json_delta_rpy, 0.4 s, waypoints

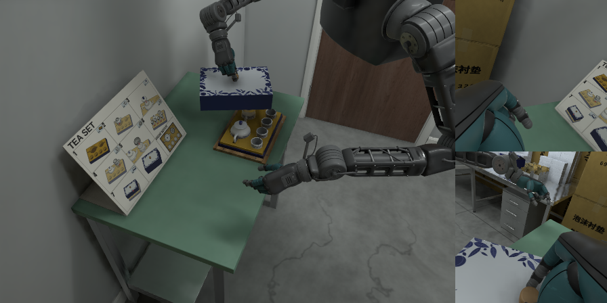R 352 -197 233, -32 15 -94, 43 90 0, 9, tips 15 30 124, 15 63 125, 7 45 63, -10 43 56. L 476 215 175, 35 -76 -55, -91 -42 0, 35, tips 15 -12 124, 15 -81 125, 6 -43 74, -10 -40 66. Base. Camera 810 802 970, -27 -64 -72, -92 40 0

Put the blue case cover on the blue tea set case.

{"right": {"position": {"x": -17.7, "y": 39.8, "z": -1.0}, "rotation": {"roll": -0.1, "pitch": 0.1, "yaw": 27.0}, "grip": 0.00, "thumb": {"thumb_x": 2.9, "thumb_y": 30.9, "thumb_z": -12.9}, "index": {"index_x": 5.4, "index_y": -28.1, "index_z": -12.9}, "middle": {"middle_x": 0.0, "middle_y": 0.1, "middle_z": 0.0}, "ring": {"ring_x": 0.0, "ring_y": 0.0, "ring_z": -0.1}}, "left": {"position": {"x": 0.1, "y": -0.1, "z": 0.1}, "grip": 0.37, "thumb": {"thumb_x": 0.2, "thumb_y": -0.1, "thumb_z": 0.0}, "middle": {"middle_x": 0.0, "middle_y": -0.5, "middle_z": -0.5}, "ring": {"ring_x": 0.1, "ring_y": 0.0, "ring_z": -0.6}}, "base": {"forward": -0.1, "left": -0.2, "turn_left": 0.0}}
